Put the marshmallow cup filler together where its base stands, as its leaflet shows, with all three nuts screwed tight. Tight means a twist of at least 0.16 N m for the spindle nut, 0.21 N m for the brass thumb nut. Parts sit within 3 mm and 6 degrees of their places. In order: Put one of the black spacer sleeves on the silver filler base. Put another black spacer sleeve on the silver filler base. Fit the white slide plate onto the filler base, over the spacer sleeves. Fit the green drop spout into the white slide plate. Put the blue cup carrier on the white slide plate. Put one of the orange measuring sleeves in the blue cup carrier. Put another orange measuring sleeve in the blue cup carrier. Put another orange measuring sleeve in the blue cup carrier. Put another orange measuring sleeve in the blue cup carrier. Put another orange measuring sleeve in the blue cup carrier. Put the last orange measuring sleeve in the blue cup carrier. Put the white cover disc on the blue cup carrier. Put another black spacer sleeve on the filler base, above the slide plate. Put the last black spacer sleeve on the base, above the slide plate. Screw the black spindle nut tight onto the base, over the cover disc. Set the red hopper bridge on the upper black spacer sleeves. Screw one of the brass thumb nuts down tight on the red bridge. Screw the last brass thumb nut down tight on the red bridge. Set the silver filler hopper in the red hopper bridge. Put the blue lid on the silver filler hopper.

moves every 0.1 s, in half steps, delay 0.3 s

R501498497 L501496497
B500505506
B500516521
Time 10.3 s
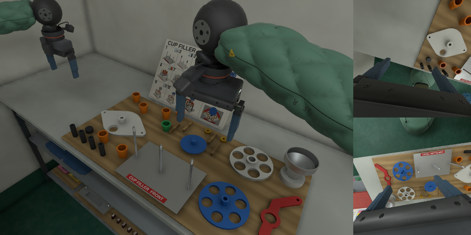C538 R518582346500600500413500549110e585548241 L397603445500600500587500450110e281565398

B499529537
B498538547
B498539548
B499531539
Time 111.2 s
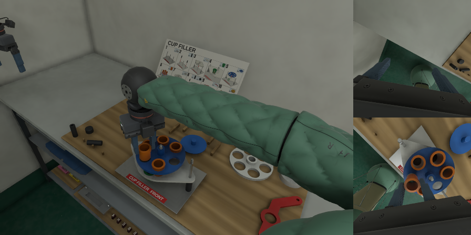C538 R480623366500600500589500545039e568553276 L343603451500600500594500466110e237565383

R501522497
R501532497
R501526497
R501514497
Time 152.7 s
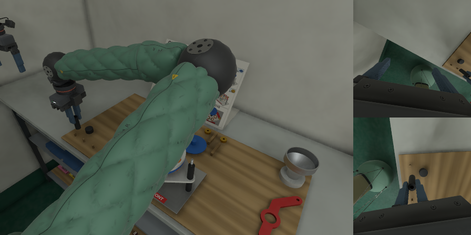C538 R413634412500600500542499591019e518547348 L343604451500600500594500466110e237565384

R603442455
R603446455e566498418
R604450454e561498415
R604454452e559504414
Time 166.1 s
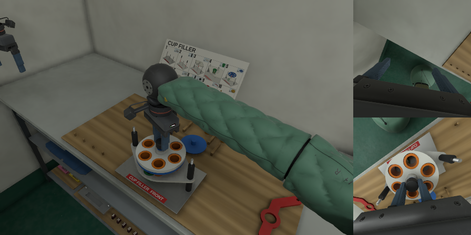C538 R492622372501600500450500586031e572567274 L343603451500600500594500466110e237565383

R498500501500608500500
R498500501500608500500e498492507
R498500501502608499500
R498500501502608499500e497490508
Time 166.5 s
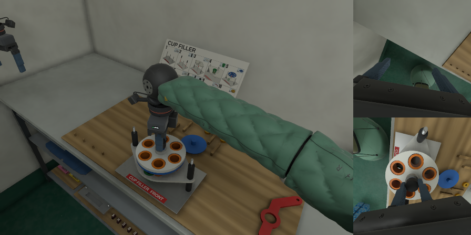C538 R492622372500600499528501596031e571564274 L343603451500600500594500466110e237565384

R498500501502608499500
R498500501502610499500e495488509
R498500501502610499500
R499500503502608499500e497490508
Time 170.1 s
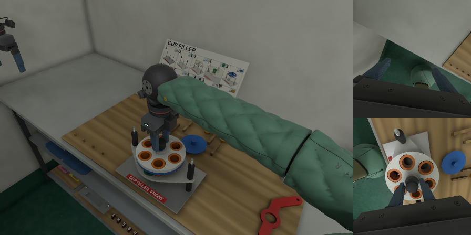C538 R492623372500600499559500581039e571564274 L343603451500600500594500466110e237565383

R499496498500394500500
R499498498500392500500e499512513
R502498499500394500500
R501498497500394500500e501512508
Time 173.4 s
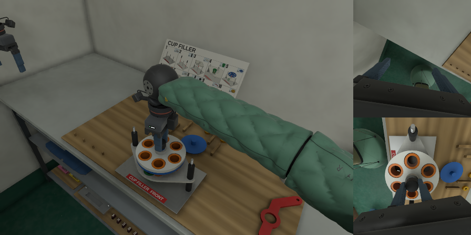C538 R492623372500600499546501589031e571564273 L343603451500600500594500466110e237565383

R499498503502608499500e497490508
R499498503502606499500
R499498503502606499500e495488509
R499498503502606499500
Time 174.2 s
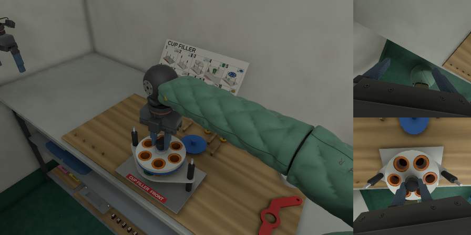C538 R492623372499600499586500449031e570560273 L343604451500600500594500466110e237566384

R501498502500606500500
R503498501500608500500e493484509
R502498499499596498500
R502498499499576498510
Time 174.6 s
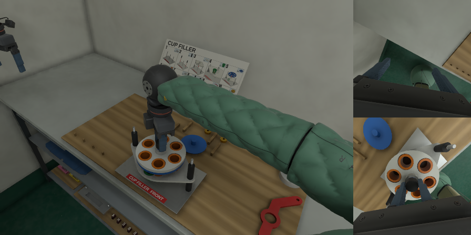C538 R492623372500600500524500403031e570557273 L343603451500600500594500466110e237565384

R502498499500550500507
hold
R501498497500486500500
R499498498500456500500e498500512
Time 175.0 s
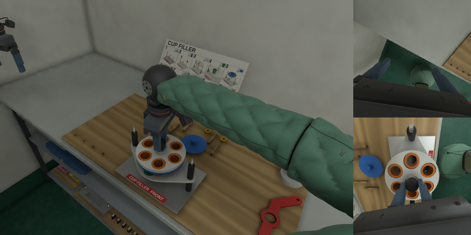C538 R492623372500600500455500411031e569555273 L343604451500600500594500466110e237566384

R499498498500428500500
R501498497502404499500
R501498497500392500500e504516509
R501496497500390500500
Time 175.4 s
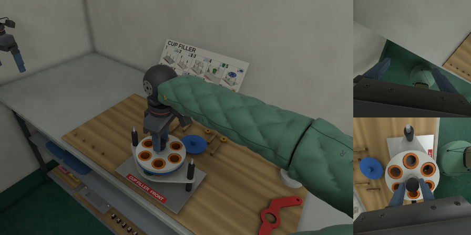C538 R492623372500600500461500408038e569555272 L343603451500600500594500466110e237565383

R499498498500390500500e501510513
R499498498500390500500
R499498498500386500500e501512513
R501500497500388500500
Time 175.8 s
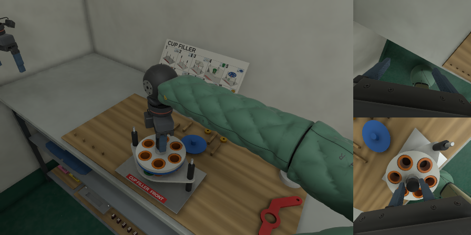C538 R492623372500600500537500407038e570558273 L343603451500600500594500466110e237565383

R501496497501392502500e501512508
R501496497501388502500
R500498496502390499500e498510512
R499498496502392499500
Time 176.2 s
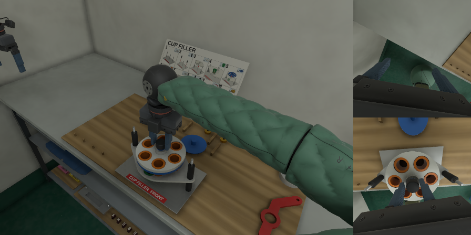C538 R492623372500600499594500465038e570560273 L343604451500600500594500466110e237565383

R499496498500388500500
R502498499500388500500e499512513
R502500499500390500500
R501498497500390500500e500512511
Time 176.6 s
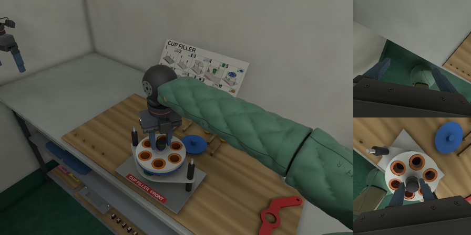C538 R492623372500600500589500546038e571563273 L343603451500600500594500466110e237565383

R500498496500390500500
R499496498500390500500e500510511
R499498498500388500500
R501498497500390500500e498510512
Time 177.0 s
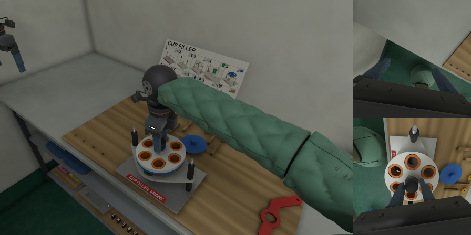C538 R492623372500600500524500597038e571565274 L343604451500600500594500466110e237565383

R501498497500390500500
R501498497500388500500e498510512
R501498497500388500500
R499496498500392500500e498508512
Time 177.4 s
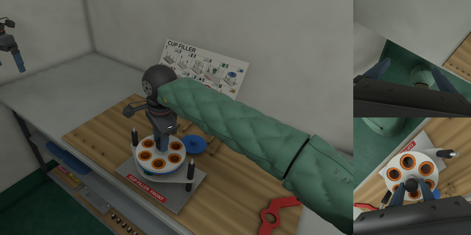C538 R492623372500600500453500588038e572567274 L343603451500600500594500466110e237565383

R499498498500394500500
R499498498500400500500
R501498497500418500500e499506509
R501498497500442500485
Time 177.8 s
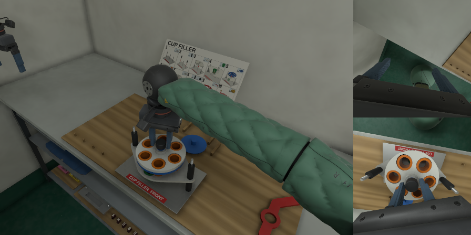C538 R492623372500600500401500513038e572569274 L343604451500600500594500466110e237565383

hold
hold
hold
hold
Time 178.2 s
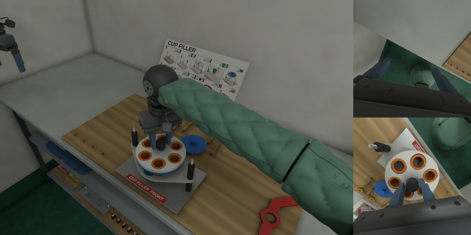C538 R492623372500600500412500453038e572571274 L343603451500600500594500466110e237565383

hold
R499498498500528500490
R499498498500558500500
R499498498500582500500e498494507
R499498498500596500500
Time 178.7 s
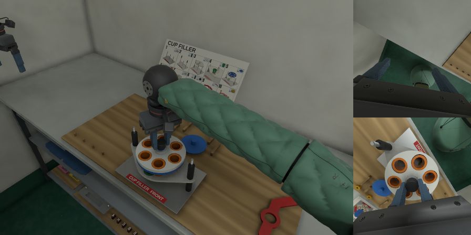C538 R492623372500600500412500453031e572571274 L343603451500600500594500466110e237565383

R499498498500604500500e496492510
R499498498500608500500
R499498498500606500500e496492510
R499498498500606500500
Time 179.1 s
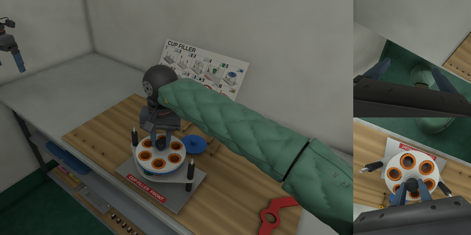C538 R492623372500600500401500516030e572570274 L343603451500600500594500466110e237565383

R499498498500608500500e497490508
R497498499500608500500
R497498499500608500500e496490510
R497498499500612500500
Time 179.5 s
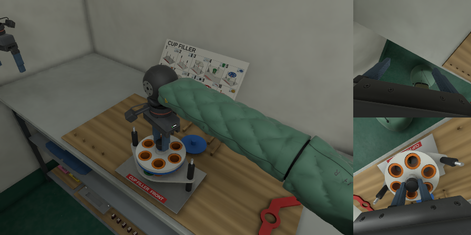C538 R492623372500600500444500583030e572568274 L343603451500600500594500466110e237565383

R497498499500610500500
R497498499500612500500e496490510
R498498501500610500500
R498498501500610500500e496488510
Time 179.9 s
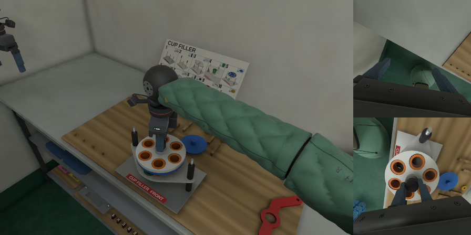C538 R492623372500600500513500599030e571565274 L343603451500600500594500466110e237565384

R498498501500610500500
R498498501500610500500e496490510
R498498501500612500500
R499498503502614499500e495488509
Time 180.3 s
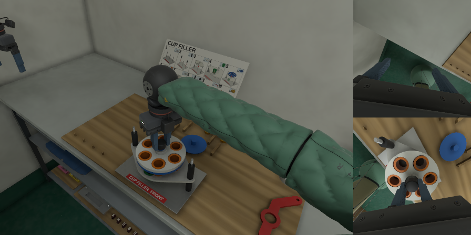C538 R492623372500600499588500548030e571563273 L343603451500600500594500466110e237565383

R499498503502612499500
R501498502502612499500e495488509
R501498502502608499500
R501498502500612500500e497488508
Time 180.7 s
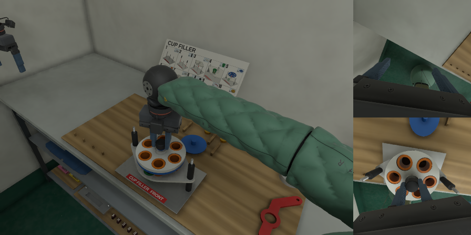C538 R492623372500600499594500465030e570561273 L343604451500600500594500466110e237565384

R501498502500612500500
R501498502502614499500e495486509
R501498502502610499500
R502498499499598498500e494486511
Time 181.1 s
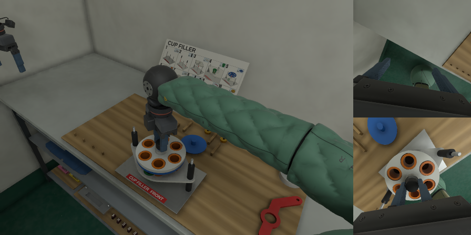C538 R492623372499600500537500407031e570558273 L343603451500600500594500466110e237565384

R502498499500582500500
R502498499500554500510
R502498499500522500508
R502498499500488500500
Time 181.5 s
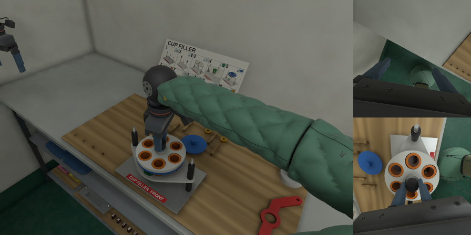C538 R492623372500600500461500408031e569555273 L343604451500600500594500466110e237565384

R499498498500458500500
R499498496500430500500e500506511
R500496496500404500500
R501496497502392499500e500512511
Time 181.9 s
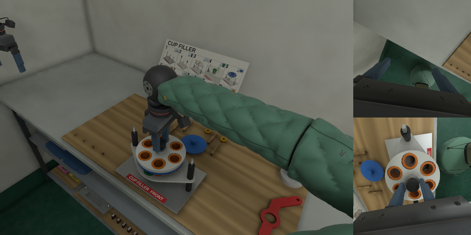C538 R492624372500600500454500411039e569555273 L343604451500600500594500466110e237565383

R501498497500388500500
R499498498500386500500e501512513
R499498498500388500500
R499498498500390500500e502512510
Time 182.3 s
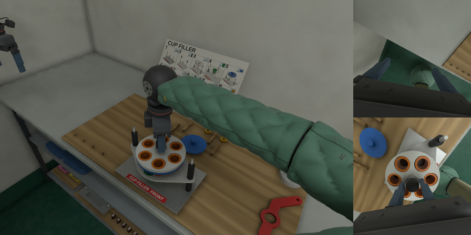C538 R492623372500600500524500403039e570557273 L343603451500600500594500466110e237565383

R501500497500390500500
R501496497500390500500e500510511
R501496497500390500500
R499498498501388502500
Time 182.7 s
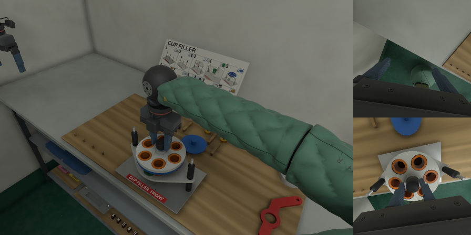C538 R492624372500600500589500453039e570560273 L343604451500600500594500466110e237565383

R499500498501388502500e500514511
R501498497500390500500
R501496497500388500500e500510511
R501498497500388500500
